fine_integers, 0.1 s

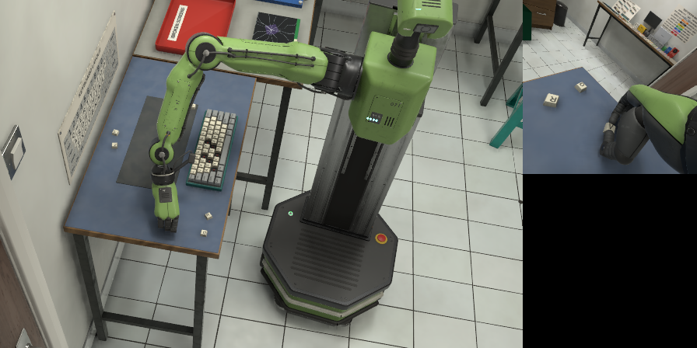R 451 -483 -2, -1 1 -100, 91 40 0, 5, tips 17 31 106, 18 59 108, 7 43 74, -10 40 66. Base. Camera 1375 -138 1517, -61 -8 -79, -26 96 10
45073,-48252,-245,-17074,-26222,-150,522,1733,3080,10637,1813,5888,10840,665,4316,7377,-978,4030,6584,0,0,0

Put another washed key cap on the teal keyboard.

45064,-48274,-318,-17059,-26219,-173,0,1830,3369,10480,1899,5549,10581,664,4316,7079,-978,4031,6286,5,-1,2
